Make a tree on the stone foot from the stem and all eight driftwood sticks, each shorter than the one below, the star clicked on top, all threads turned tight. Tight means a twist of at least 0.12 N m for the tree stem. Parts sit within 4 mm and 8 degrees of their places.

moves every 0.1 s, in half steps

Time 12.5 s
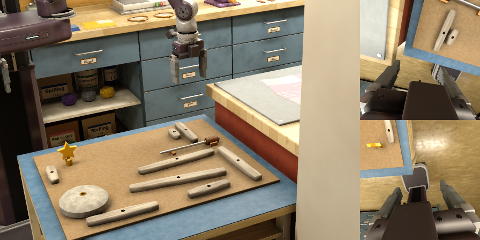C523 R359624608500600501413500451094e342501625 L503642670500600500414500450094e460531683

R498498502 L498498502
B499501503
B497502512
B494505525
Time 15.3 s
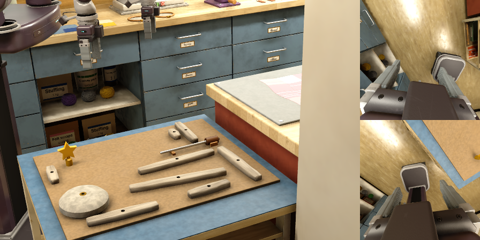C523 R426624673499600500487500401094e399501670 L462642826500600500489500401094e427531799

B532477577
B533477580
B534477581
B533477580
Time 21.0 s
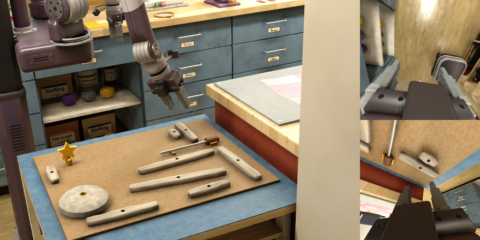C523 R495654640539587529415522549047e451539635 L423652849500600500540500408094e404541807

R529518437523552497500
R529518435525550497495
R530518433525550497500
R529520435527548498496
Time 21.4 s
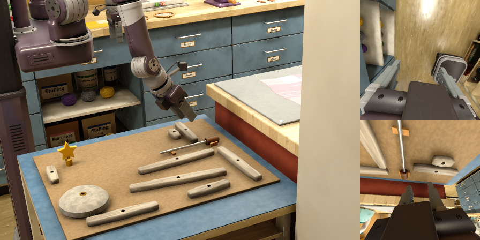C523 R502658627551582528439511579038e453546625 L423652849500600500540500408094e404541808

R527518441525542497500
R521514452519532497500
R512506471510518497500
hold
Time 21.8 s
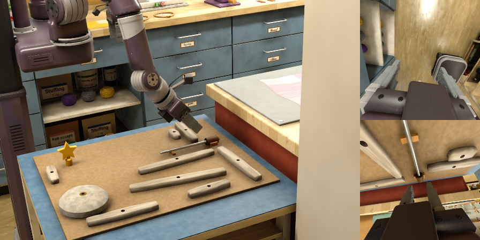C523 R506661617558577526460499591034e454552618 L423652848500600500540500408094e404541808

hold
hold
hold
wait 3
R496498499
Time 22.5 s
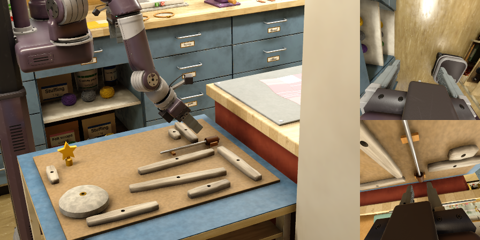C523 R506661617559577526460500592034e454552618 L423652849500600500540500408094e404541808

hold
hold
hold
R498526500500502500496
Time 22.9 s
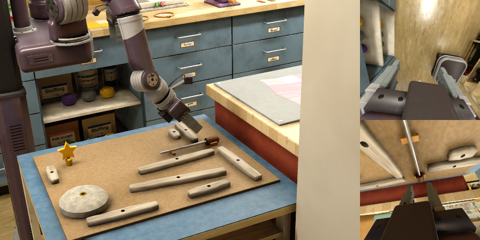C523 R506661617559577526460500592031e454552618 L423652849500600500540500408094e404541808

R496552499
R496562501
R496554499
R498536498
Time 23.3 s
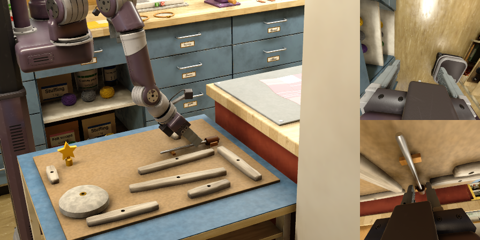C523 R506674617559577526460499592030e455562617 L423652848500600500540500408094e404541808

R498516498
hold
hold
hold
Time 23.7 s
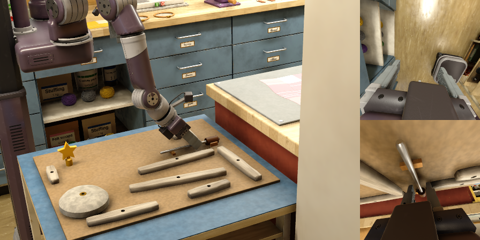C523 R506675617559577525461500592030e455565616 L423652849500600500540500408094e404541807

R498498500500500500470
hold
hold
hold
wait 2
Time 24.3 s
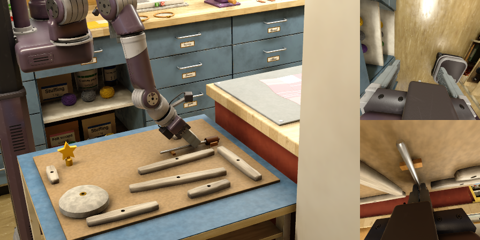C523 R506675617559577525461500592007e455565617 L423652849500600500540500408094e404541808

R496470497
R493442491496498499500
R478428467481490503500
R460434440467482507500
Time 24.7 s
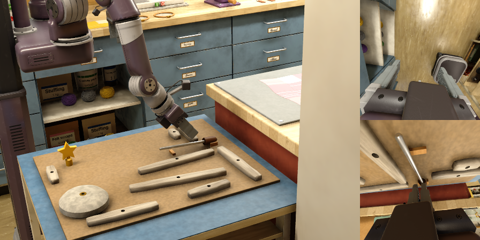C523 R504666614558579522458505591008e453555617 L423652849500600500540500408094e404541807

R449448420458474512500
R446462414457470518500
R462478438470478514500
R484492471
